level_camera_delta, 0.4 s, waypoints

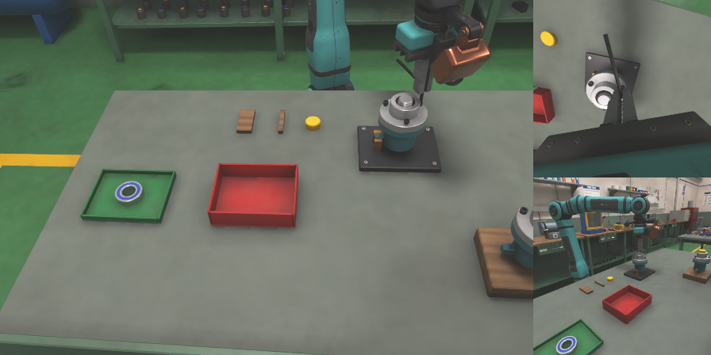R 240 519 697, 1 100 -1, 94 0 33, 4. Camera 662, -5 73 68, 100 7 0

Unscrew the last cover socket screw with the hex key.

R503500500500614500496
